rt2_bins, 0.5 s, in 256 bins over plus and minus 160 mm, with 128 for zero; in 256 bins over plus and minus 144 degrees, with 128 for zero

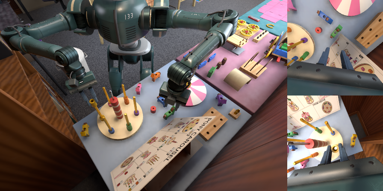R 497 -69 211, 36 26 -90, 57 -82 0, 23. L 481 280 182, 1 1 -100, 38 93 1, 36. Base. Camera 813 203 750, -55 -7 -83, -8 100 -3

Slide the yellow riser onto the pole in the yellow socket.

0 129 127 95 128 128 128 255 128 128 128 128 128 128 172 128 128 128
